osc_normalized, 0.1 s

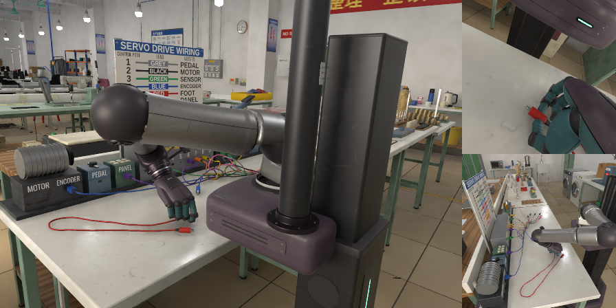R 304 75 4, -3 -18 -98, -99 13 1, 3, tips 18 34 106, 18 58 108, 6 45 63, -10 43 56, -22 42 51. Base. Camera -305 611 403, 63 -74 -25, -75 -66 4

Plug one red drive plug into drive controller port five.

[0.000, 0.000, -0.018, 0.000, 0.000, 0.000, 1.00, 0.000, 0.000, 0.000, 0.000, 0.000, 0.000, 0.000, 0.000, 0.000, 0.000, 0.000, 0.000, 0.000, 0.000, 0.000, 0.000, 0.000, 0.000]
